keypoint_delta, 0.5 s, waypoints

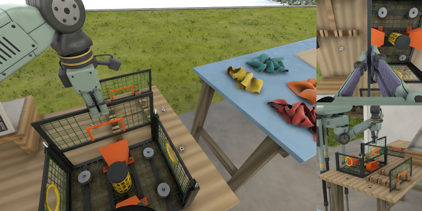R -167 304 301, 2 100 1, 39 0 -92, 5. Base. Head -24 44. Camera 551, 0 69 72, 100 0 0

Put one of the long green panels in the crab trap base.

R500582499502500495498500505 E499500
